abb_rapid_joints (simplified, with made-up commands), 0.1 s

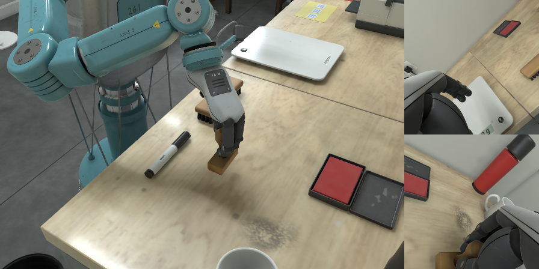R joints 83 48 -53 92 41 -98 65, 627 -365 87, 1 0 -100, 80 -60 0, 8, tips 15 33 124, 21 55 125, 4 55 125. L joints 136 22 -79 129 94 -100 107, 369 42 217, 0 0 -100, -100 0 0, 96, tips 15 12 123, 21 -106 124, 4 -106 125. Torso joints 212. Camera 859 -797 536, -41 63 -66, 85 53 -1
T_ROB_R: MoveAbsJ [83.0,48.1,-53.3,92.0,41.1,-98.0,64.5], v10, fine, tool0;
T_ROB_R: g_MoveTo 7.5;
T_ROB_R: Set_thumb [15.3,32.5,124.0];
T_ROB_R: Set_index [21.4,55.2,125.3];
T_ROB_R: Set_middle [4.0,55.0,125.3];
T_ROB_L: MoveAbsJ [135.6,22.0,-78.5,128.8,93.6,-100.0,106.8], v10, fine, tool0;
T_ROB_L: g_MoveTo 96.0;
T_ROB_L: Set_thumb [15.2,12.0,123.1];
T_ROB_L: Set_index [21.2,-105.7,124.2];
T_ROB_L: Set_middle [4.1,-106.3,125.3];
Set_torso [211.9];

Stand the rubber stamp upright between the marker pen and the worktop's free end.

T_ROB_R: MoveAbsJ [79.4,57.2,-49.9,98.2,44.6,-97.3,63.4], v400, fine, tool0;
T_ROB_R: g_MoveTo 0.0;
T_ROB_R: Set_thumb [15.4,41.5,122.0];
T_ROB_R: Set_index [20.4,48.7,123.3];
T_ROB_R: Set_middle [4.4,50.1,122.9];
T_ROB_L: MoveAbsJ [135.6,22.0,-78.5,128.8,93.6,-100.0,106.9], v10, fine, tool0;
